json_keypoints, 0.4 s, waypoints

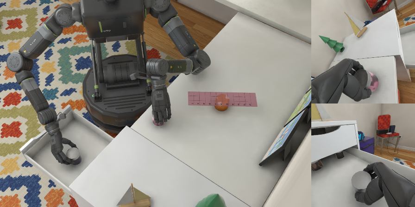R 633 -268 529, 26 62 -74, 94 -33 6, 52, tips 15 14 124, 21 81 125, 4 81 125, -13 76 122, -28 78 109. L 617 146 766, 1 9 -100, -99 11 0, 52, tips 15 -14 125, 21 -80 126, 4 -81 126, -12 -76 122, -28 -77 109. Camera 1524 21 2121, -58 7 -81, 14 99 -1
{"right": {"points": [601.8, -341.7, 618.1, 599.4, -256.2, 526.7, 667.4, -279.6, 531.3], "thumb": [15.4, 14.0, 124.4], "index": [21.3, 81.5, 125.3], "middle": [3.7, 80.7, 125.4], "ring": [-12.6, 76.2, 121.7], "little": [-27.7, 77.7, 109.0]}, "left": {"points": [616.5, 136.0, 885.1, 581.8, 150.0, 765.6, 653.1, 142.4, 765.5], "thumb": [14.9, -13.7, 124.7], "index": [21.4, -80.4, 125.5], "middle": [4.0, -80.6, 125.6], "ring": [-12.5, -75.5, 121.8], "little": [-27.9, -77.0, 109.2]}}

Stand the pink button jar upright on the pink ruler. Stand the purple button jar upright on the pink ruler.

{"right": {"points": [602.0, -341.9, 675.9, 606.6, -258.6, 585.0, 660.7, -277.2, 588.7], "thumb": [16.3, 31.8, 121.6], "index": [20.2, 69.2, 124.3], "middle": [4.7, 70.7, 123.4], "ring": [-12.5, 73.1, 121.7], "little": [-27.7, 75.8, 109.0]}, "left": {"points": [617.3, 136.2, 942.0, 590.1, 149.3, 822.4, 646.6, 143.4, 822.5], "thumb": [16.0, -32.0, 121.6], "index": [21.0, -67.5, 124.4], "middle": [4.0, -71.6, 123.6], "ring": [-12.5, -72.6, 121.8], "little": [-27.8, -74.1, 109.2]}}
